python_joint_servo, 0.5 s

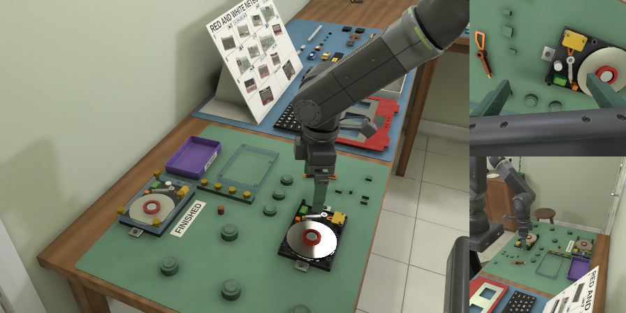R joints 2 31 104 0 44 -26, 456 -76 64, 0 1 -100, -41 91 1, 110. Torso joints 409. Base. Camera 320 574 616, 35 -73 -59, -91 -42 -2
arm.servo_j([0.031, 0.549, 1.817, 0.008, 0.776, -0.462])
arm.gripper.move(0.110)
torso.move(0.409)
base.move(0.000, 0.000, 0.000)

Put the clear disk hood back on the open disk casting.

arm.servo_j([0.111, 0.736, 1.460, 0.007, 0.945, -1.197])
